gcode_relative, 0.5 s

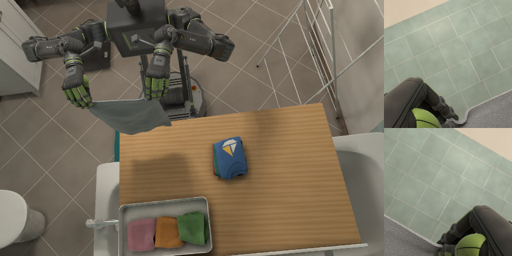R 570 -124 1355, 71 20 -68, 69 -1 72, 0, tips 17 44 125, 23 54 127, 5 49 127, -13 47 122, -27 49 109. L 570 95 1355, 68 -30 -66, -70 1 -72, 0, tips 15 -39 124, 21 -52 126, 3 -48 125, -12 -47 121, -28 -49 109. Base. Camera 1078 296 2248, -38 -7 -92, 8 99 -11

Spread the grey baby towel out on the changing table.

T1 G91 G1 X2.9 Y2.4 Z-0.9
T2 G91 G1 X2.9 Y2.4 Z-1.3 A-0.1 B0.2 C0.0 S0.0
M100 (base) 0.3 0.2 0.0
